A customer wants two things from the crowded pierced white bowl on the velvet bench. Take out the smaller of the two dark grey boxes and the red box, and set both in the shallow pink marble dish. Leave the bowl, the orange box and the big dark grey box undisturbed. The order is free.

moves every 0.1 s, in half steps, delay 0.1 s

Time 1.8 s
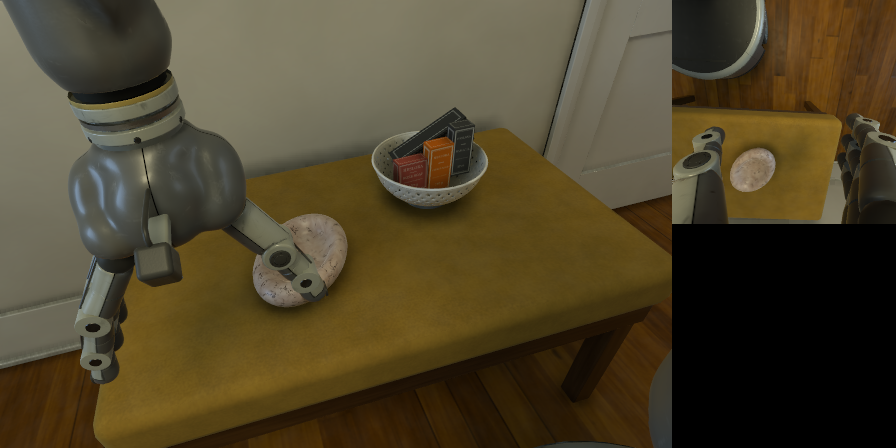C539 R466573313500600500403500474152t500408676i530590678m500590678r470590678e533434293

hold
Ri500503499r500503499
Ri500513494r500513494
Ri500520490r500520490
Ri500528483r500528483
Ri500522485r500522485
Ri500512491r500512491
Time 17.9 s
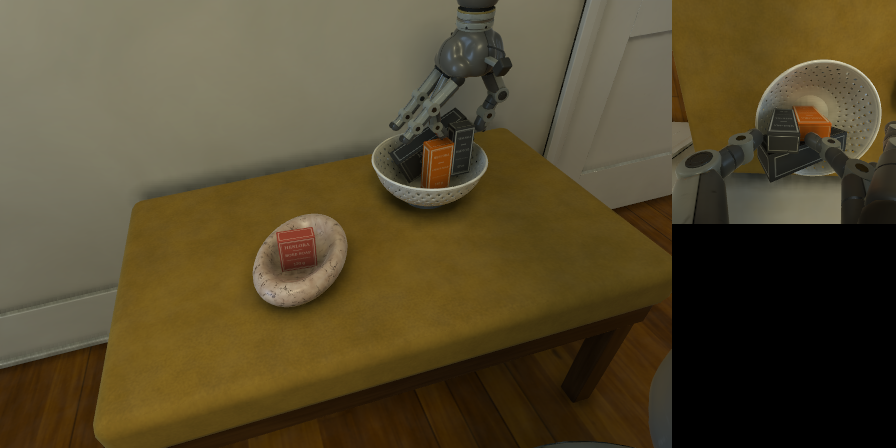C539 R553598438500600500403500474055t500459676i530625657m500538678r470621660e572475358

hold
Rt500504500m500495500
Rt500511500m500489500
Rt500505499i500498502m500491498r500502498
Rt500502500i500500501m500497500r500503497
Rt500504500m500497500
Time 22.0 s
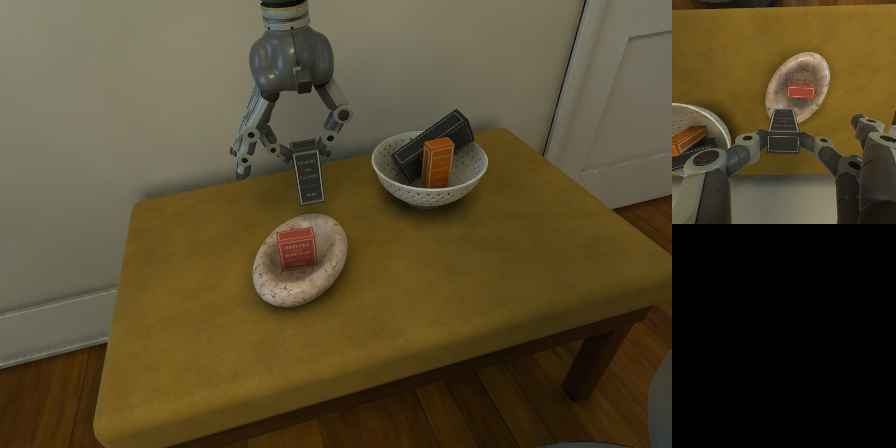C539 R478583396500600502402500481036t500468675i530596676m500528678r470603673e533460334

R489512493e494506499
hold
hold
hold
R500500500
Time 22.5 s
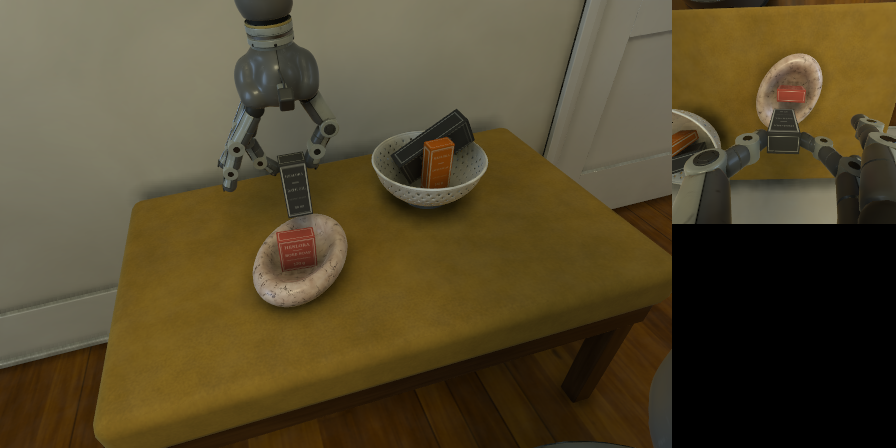C539 R476585395500600502402500482036t500468675i530596676m500528678r470603673e532461334

hold
hold
R500512500
R500528497
R500548497
R500558497503500500500
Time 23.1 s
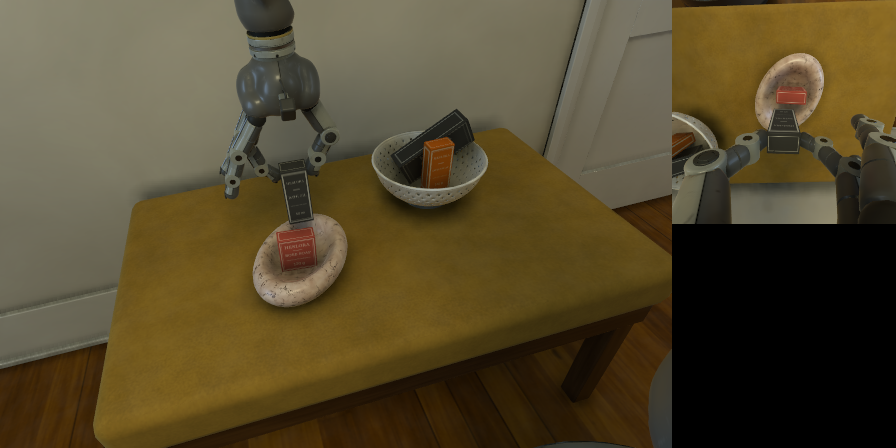C539 R476591394500600502402500482036t500468675i530596676m500528678r470603673e531464336

R501558494
R502550493
R502536493
R502522496
R502514496
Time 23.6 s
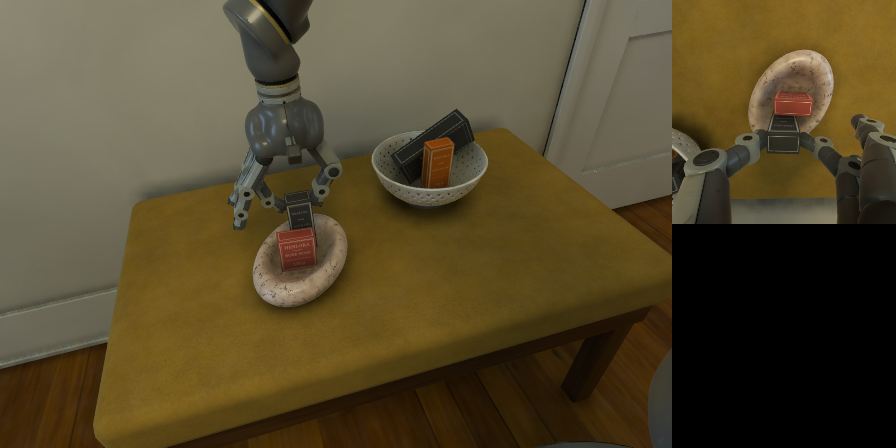C539 R476603393500600503402500482036t500468675i530596676m500528678r470603673e529469338

R502512496t500511497i500499500m500483495r500504498
R500506497t500504499m500494499r500501499
Rt500499500i500501500m500501500r500499500
Rt500498500i500501500m500502500r500499501
Rt500497500m500503500r500496502
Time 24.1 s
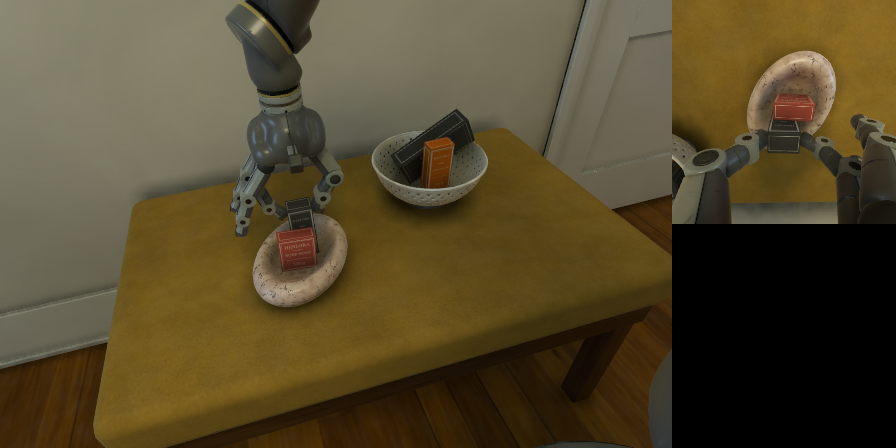C539 R476606392500600503402500482039t500467675i530596676m500530678r470603673e528470338

Rt500496500m500503500
Rt500493500i500514492m500506499r500511493
Rt500495500i500520487r500516489
Ri500520487m500504500r500514490
Ri500515489r500511492
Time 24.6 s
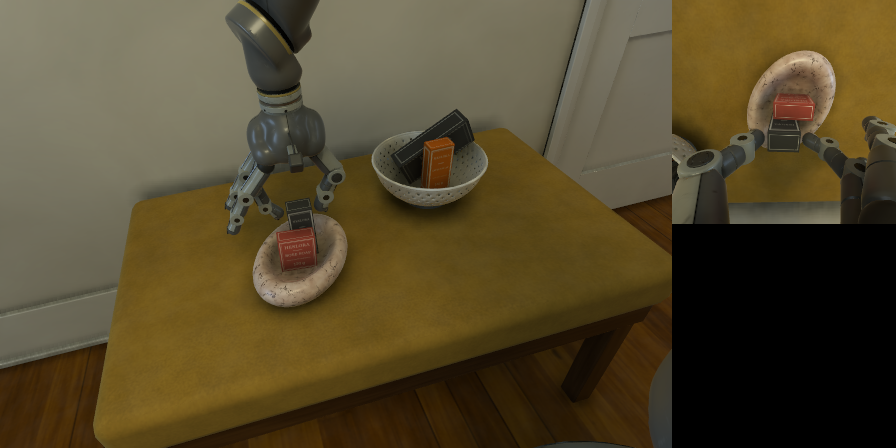C539 R476605392500600503402500482051t500461675i530610668m500536677r470612667e528470338

Ri500510493r500510492
Ri500507495
Rr500504496
Ri500501499r500502498
Ri500501499
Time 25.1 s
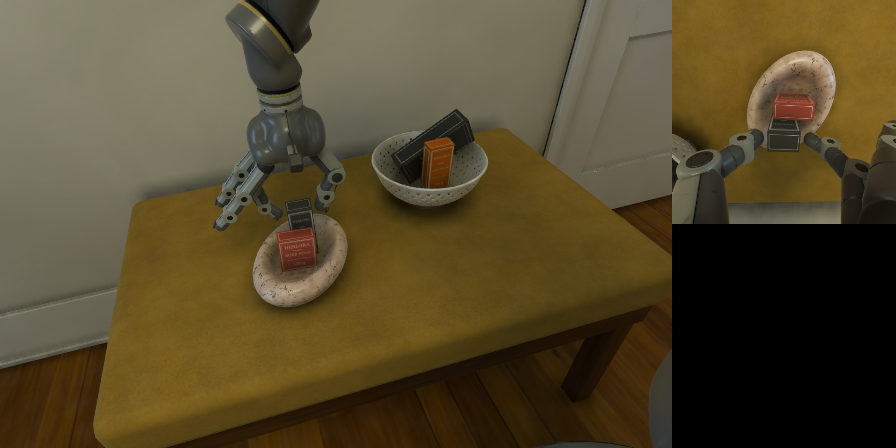C539 R476605392500600503402500482053t500461675i530623658m500537678r470623658e528470338

R500498500r500501499
R500490500i500503497
R500478500
R502464499
R503452498
R510438490
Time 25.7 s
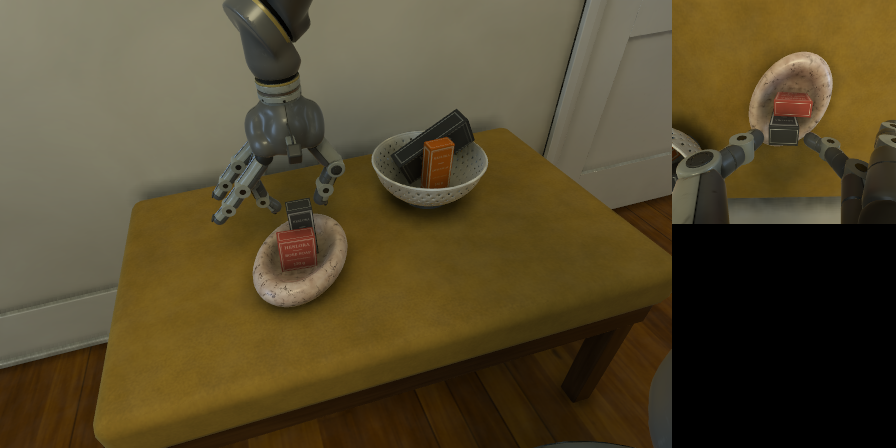C539 R476599392499600503402500482053t500461675i530622659m500537678r470624657e530465336

R518432478
R525438470
R528452468
R523468474
R516480482
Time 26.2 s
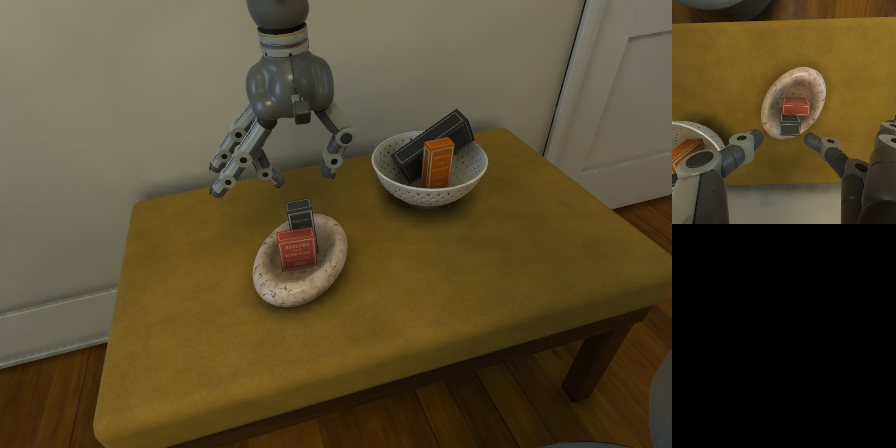C539 R482584386499600504402500482053t500461675i530622659m500537678r470624657e537451329

R508490491
hold
hold
hold
hold
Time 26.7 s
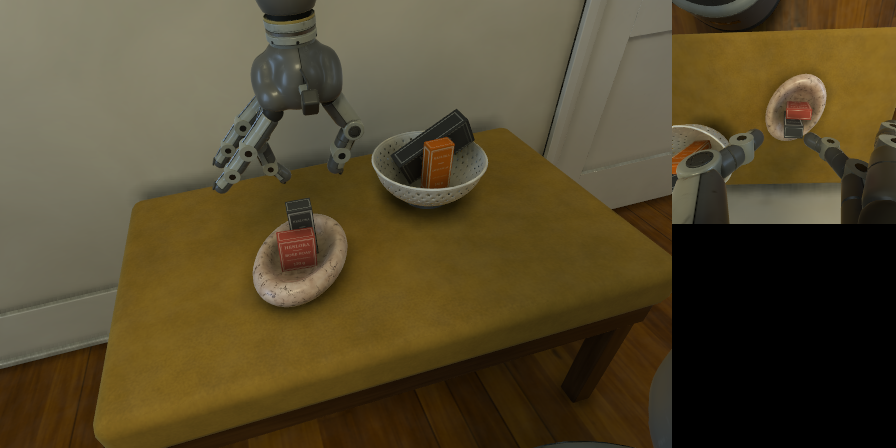C539 R484582384499600503402500482053t500461675i530622659m500537678r470624657e538450328

hold
hold
hold
hold
hold
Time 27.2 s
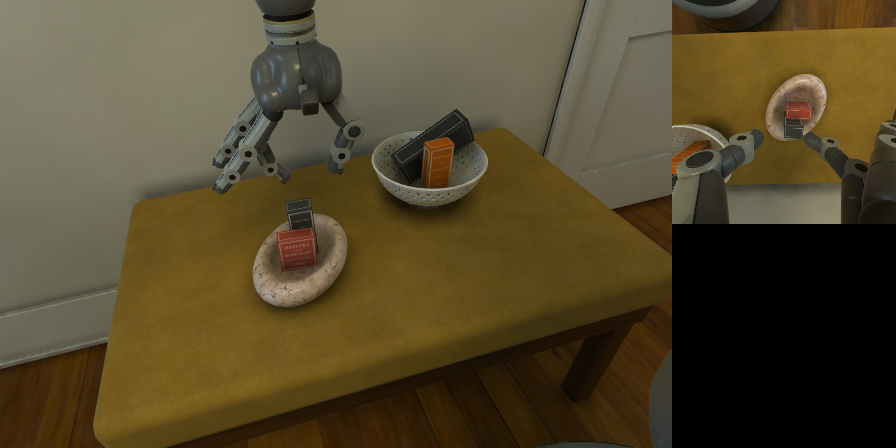C539 R484582384500600503402500482053t500461675i530622659m500537678r470624657e538450328

hold
hold
hold
hold
hold
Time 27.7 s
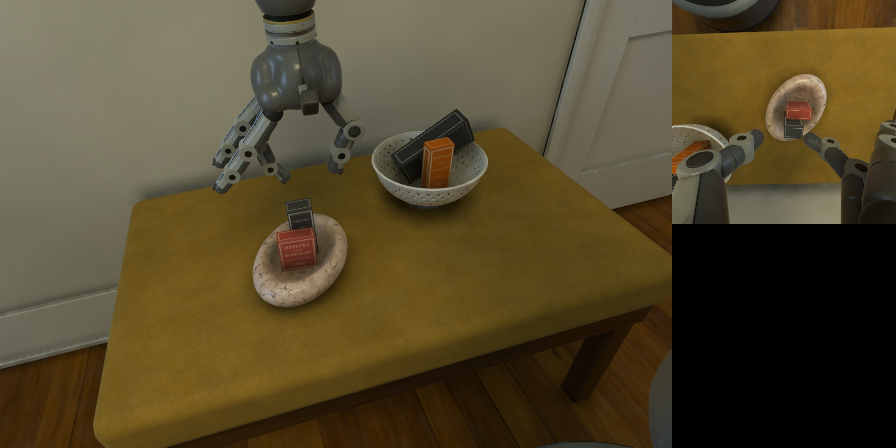C539 R484582384500600503402500482053t500461675i530622659m500537678r470624657e538450328

done
